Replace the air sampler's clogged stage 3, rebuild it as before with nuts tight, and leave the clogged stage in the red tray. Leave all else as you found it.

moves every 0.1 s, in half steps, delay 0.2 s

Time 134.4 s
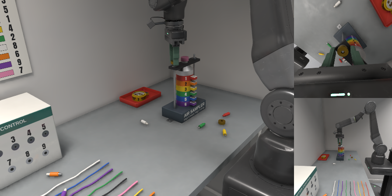C524 R524569492500600500463500593038e561469419

R502500498500388500500
R500498498500388502500
R500498498500390502500
R500498498502390500500
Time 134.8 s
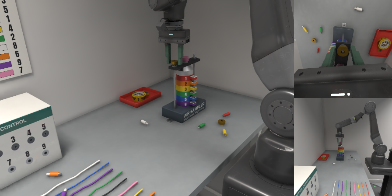C524 R524570492500600499410501544038e561469419

R500498498502396500500
R500498498500434500500
R502500498500476500500
R502500498
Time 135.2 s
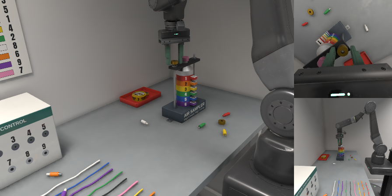C524 R524569492500600500408500460038e561469419

hold
R500498498500500500462
hold
hold
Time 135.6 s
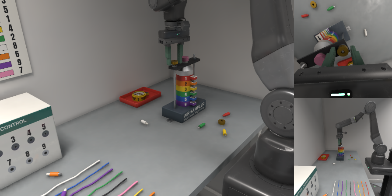C524 R524570492500600500410500456038e561469419

hold
R500498498500508500500
R500498498500546500500
R500498498500588500500
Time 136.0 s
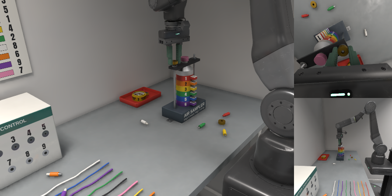C524 R524570492501600500409500458026e561469419

R500498498500608500500
R500498498500612500500
R500498498500612500500
R500498498502612500500
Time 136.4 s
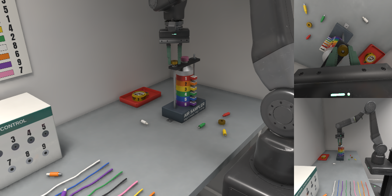C524 R524570492500600500404500529026e561469419

R500498498502612500500
R500498498500612500500
R500498498500612500500
R500498498500612500500
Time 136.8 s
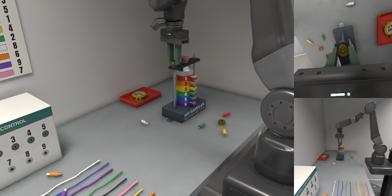C524 R524570492500600500448500585026e561469419

R500498500500612500500
R500498500500612500500
R500498500500612500500
R500498500500612500500
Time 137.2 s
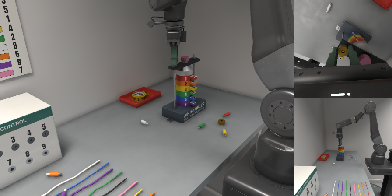C524 R524570492500600500538500592026e561469419

R500498500502612500500
R500498500502612500500
R500498500500612500500
R500498500500612500500
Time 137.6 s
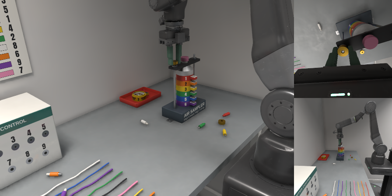C524 R524570492500600500590500543026e561469419

R500498500500612500500
R500498500502612500500
R500498500502612500500
R500498500500612500500
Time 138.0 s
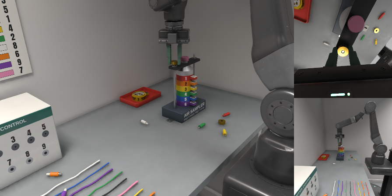C524 R524570492500600500588500453026e561469419

R500498500500612500500
R500498500500612500500
R502498500500612500500
R502498500500612500500
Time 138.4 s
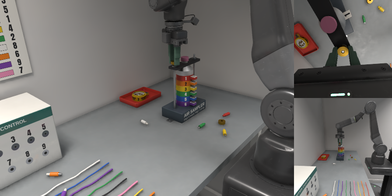C524 R524570492500600500524500403026e561469419

R502498500500612500500
R500498498500604500500
R500498498500566500500
R500498498500524500500
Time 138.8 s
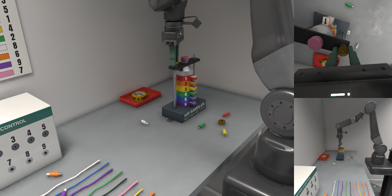C524 R524570492500600500446500416026e561469419

hold
hold
R500498498500500500512
hold
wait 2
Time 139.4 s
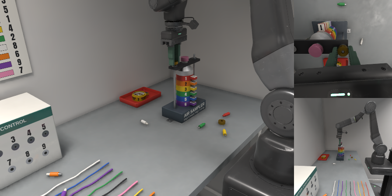C524 R524570492500600500438500422026e561469419

hold
R502500498
R502500498500474500500
R502498498500430500500
R502498498500400500500
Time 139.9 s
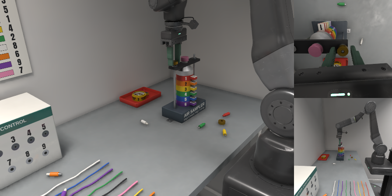C524 R524570492500600500439500420038e561469419

R500498498500390500500
R500500498500388500500
R500500498500388500500
R502498498500388500500
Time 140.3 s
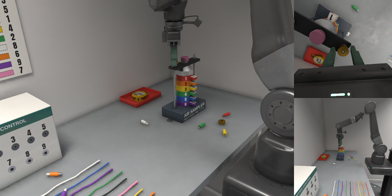C524 R524570492500600500508500400038e561469419

R502498498500388500500
R502498498500388500500
R500498498500388500500
R500498498500390500500
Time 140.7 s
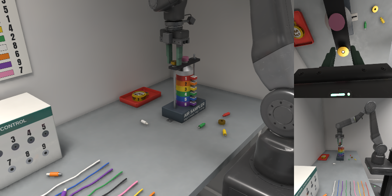C524 R524570492500600500579500439038e561469419

R500498498500390500500
R500500498500388500500
R502500498500388500500
R502500498500388500500
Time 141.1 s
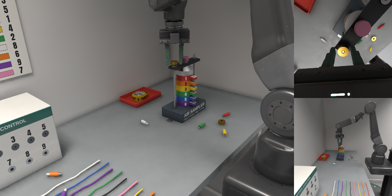C524 R524570492500600500599500517038e561469419

R500498498500388500500
R500498498500388500500
R500498498500388500500
R502498498500388500500
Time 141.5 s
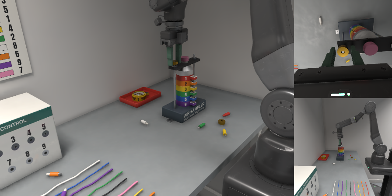C524 R524570492500600500553500585038e561469419

R502498498500388500500
R502500498500388500500
R500500498500388500500
R500498498500388500500
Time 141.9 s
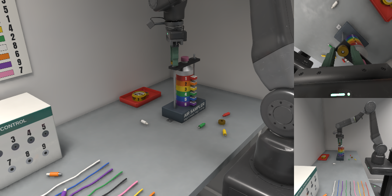C524 R524570492500600500473500596038e561469419

R500498498500388500500
R500498498500388502500
R502498498500388502500
R502498500502388500500
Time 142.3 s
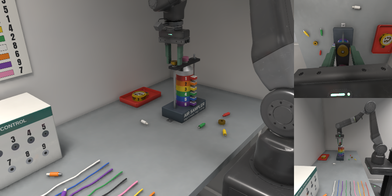C524 R524570492501600500416501554038e561469419

R500500498502388500500
R500500498500414500500
R502498498500458500500
hold
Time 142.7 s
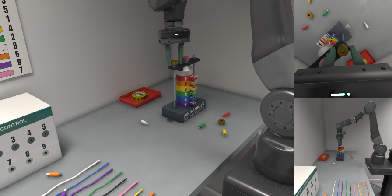C524 R524570492500600500406500465038e561469419

hold
hold
R500498498500500500462
hold
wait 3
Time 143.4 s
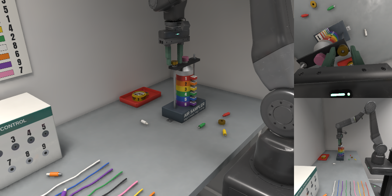C524 R524570492500600500410500456038e561469419

hold
hold
hold
R500500498500526500500
R500500498500570500500
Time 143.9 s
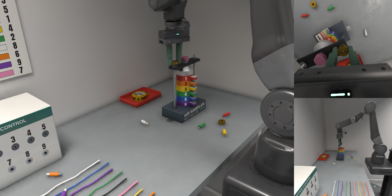C524 R524570492500600500410500456027e561469419

R500500498500600500500
R500500498500610500500
R500500498500612500500
R500500498500612500500
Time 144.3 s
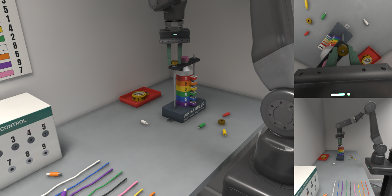C524 R524570492500600500402500519027e561469419

R500500498500612500500
R500500498500612500500
R500500498500612500500
R498500498500612500500
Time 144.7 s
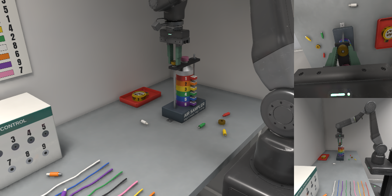C524 R524570492500600500448500585027e561469419

R498500498500612500500
R498500500500612500500
R498500500500612500500
R500500500500612500500
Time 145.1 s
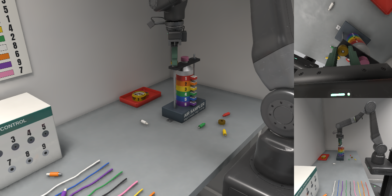C524 R524570492500600500528500596027e561469419

R500500500500612500500
R500500500500612500500
R500500500500612500500
R500500500500612500500
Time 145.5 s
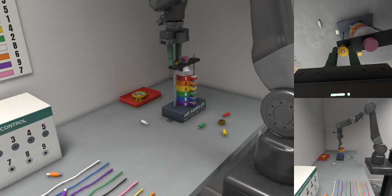C524 R524570492500600500590500543027e561469419

R500500500500612500500
R500500500500612500500
R500500500500612500500
R500500500500612500500
